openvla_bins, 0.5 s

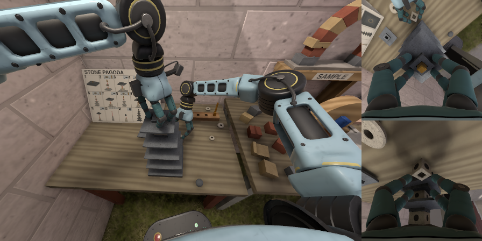R -4 64 601, -20 91 36, 90 32 -29, 35, tips 18 -26 131, 19 26 131, -19 25 131, -19 -26 131. L -65 -14 352, -1 68 73, 68 54 -50, 38, tips 18 27 131, 19 -27 131, -19 -25 131, -19 27 131. Base. Camera 1253, 0 -68 -73

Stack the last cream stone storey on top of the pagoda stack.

128 128 128 128 128 128 81 128 128 128 128 128 128 128 128 128 128 128 128 122 96 107 128 128 128 96 128 129 128 128 127 128 128 125 128 128 128 128 128 128 128
